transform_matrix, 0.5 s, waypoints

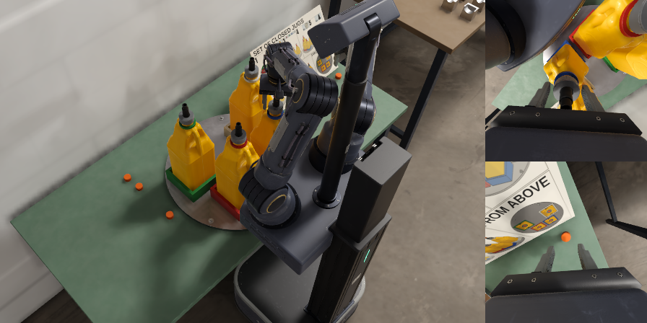R 419 -666 83, 0 0 -100, -39 -92 0, 46. L 274 -81 370, 0 0 -100, 76 64 0, 62. Base. Camera -451 778 1620, 42 -41 -81, -70 -71 0
right matrix: 0.923 -0.386 0.001 0.419 -0.386 -0.923 0.003 -0.666 0.000 -0.003 -1.000 0.083; gripper: 0.046
left matrix: -0.645 0.764 0.000 0.274 0.764 0.645 0.003 -0.081 0.003 0.002 -1.000 0.370; gripper: 0.062
base: 0.000 0.000 0.000

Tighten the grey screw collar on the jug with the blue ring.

right matrix: 0.923 -0.386 0.001 0.419 -0.386 -0.923 0.003 -0.666 0.000 -0.003 -1.000 0.082
left matrix: -0.640 0.768 0.000 0.275 0.768 0.640 0.004 -0.080 0.003 0.002 -1.000 0.370; gripper: 0.022
base: 0.000 0.000 -0.001
